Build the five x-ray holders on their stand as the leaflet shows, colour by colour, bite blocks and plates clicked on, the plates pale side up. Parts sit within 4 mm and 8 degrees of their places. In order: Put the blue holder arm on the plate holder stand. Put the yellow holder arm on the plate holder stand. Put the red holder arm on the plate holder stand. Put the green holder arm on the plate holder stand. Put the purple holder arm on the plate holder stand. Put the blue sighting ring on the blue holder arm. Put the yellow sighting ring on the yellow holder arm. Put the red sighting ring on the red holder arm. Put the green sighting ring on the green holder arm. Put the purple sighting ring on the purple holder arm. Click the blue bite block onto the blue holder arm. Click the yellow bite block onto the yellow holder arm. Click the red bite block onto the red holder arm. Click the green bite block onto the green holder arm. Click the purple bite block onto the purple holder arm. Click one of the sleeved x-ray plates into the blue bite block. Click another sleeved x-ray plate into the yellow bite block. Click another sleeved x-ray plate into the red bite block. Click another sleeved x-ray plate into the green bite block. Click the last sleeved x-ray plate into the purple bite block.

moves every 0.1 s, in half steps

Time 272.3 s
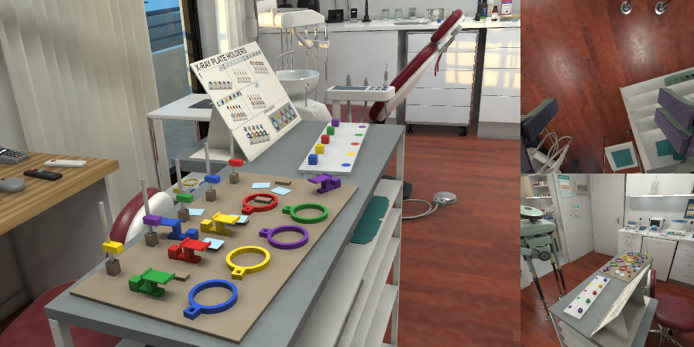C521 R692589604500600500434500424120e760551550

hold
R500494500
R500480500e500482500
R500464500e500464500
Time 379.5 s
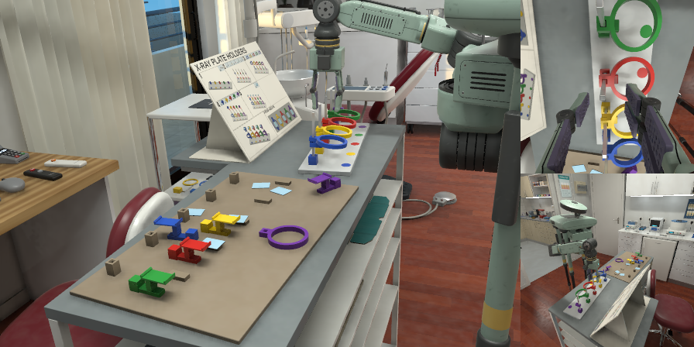C521 R541584585497600503595504468049e624549554

R460510392498504499500e497490497
R461510391496504498500e492488499
R462510393e485486500
R460508392497504501500e478484502
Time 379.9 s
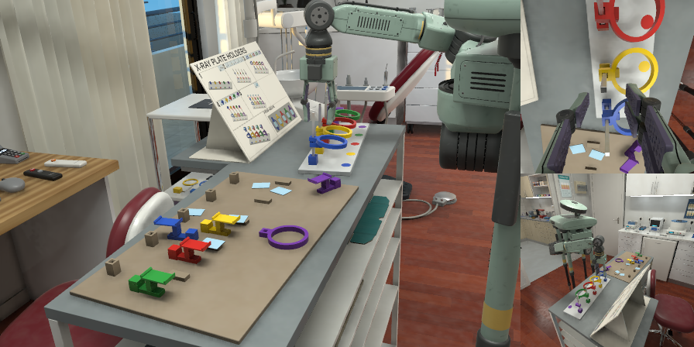C521 R534586565498600502594503466049e623546554

R461510395498504499500e473484502
R461510395498504499500e464480502
R461510395496504498500e458478502
R462508393e448496511
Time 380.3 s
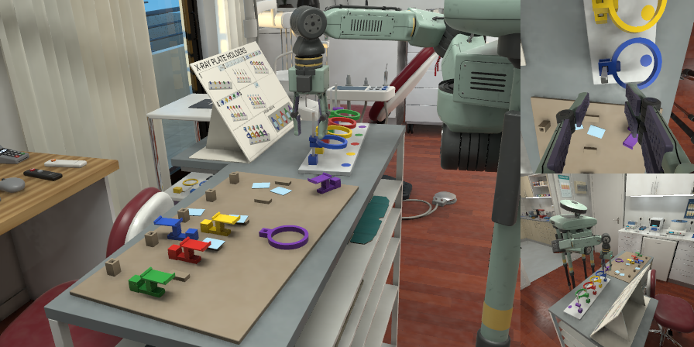C521 R525588540499600502593502462049e615541554

R460508392497504501500e436512519
R460510392497504501500e429504514
R461510395498504499500e418508514
R462510393498504499500e411504506
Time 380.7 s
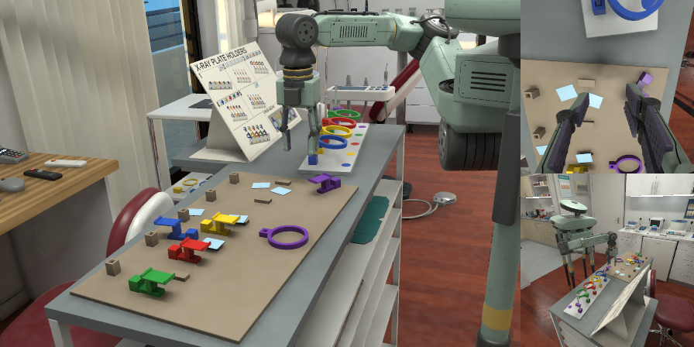C521 R517589517499600502591502460049e601542556

R460510392498504499500e403508503
R463508396498504499500e399508497
R461508395497504501500e399502488
R462510393498504499500e390508482
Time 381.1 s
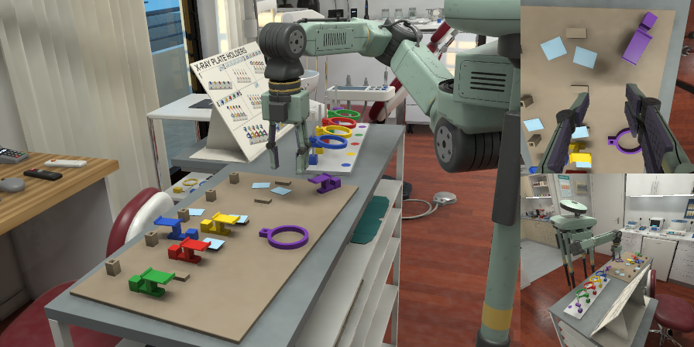C521 R510591495499600501590501457049e579542555

R462510393498504499500e392504472
R461510395e397496461
R462510398e394510458
R464512398497502501500e398514453
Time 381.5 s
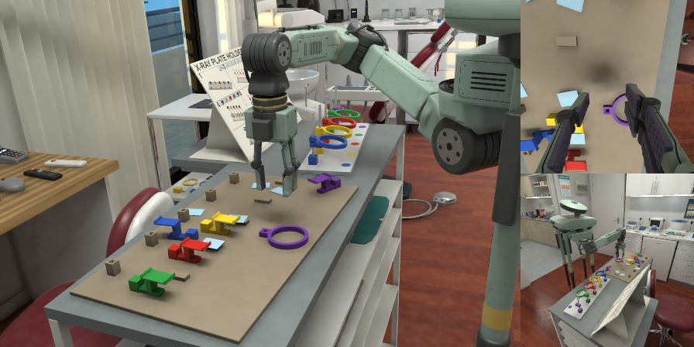C521 R503593476500600501590500455049e557543547

R469520418
R480522444
R490516472
R496506490
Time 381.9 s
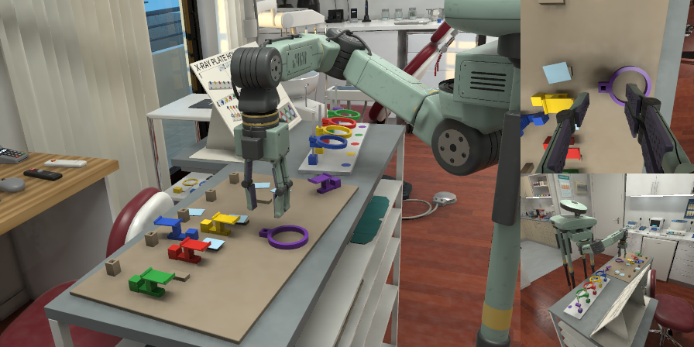C521 R499597462500600500589500454049e544544540

hold
hold
R501520503
R501540503
